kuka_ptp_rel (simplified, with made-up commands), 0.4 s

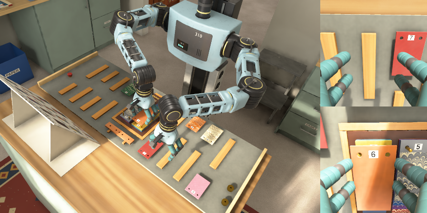R joints 102 3 -106 72 107 -80 155, 494 38 67, 0 0 -100, 0 -100 0, 53, tips 18 -34 131, 19 35 131, -19 35 131, -19 -35 131. L joints 91 35 -88 70 -90 93 -54, 578 218 82, 0 0 -100, 1 -100 0, 63, tips 19 40 131, 19 -39 131, -19 -39 131, -19 39 131. Torso joints 656. Base. Camera 1044 506 862, -57 -40 -71, -63 78 6

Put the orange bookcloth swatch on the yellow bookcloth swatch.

R: PTP_REL {A1 -0.68, A2 -0.07, A3 -0.32, A4 -0.08, A5 -0.48, A6 0.56, A7 0.02}
R: GRIP(38.4)
L: PTP_REL {A1 -0.01, A2 -0.03, A3 0.00, A4 -0.06, A5 0.00, A6 0.00, A7 -0.03}
L: GRIP(63.3)
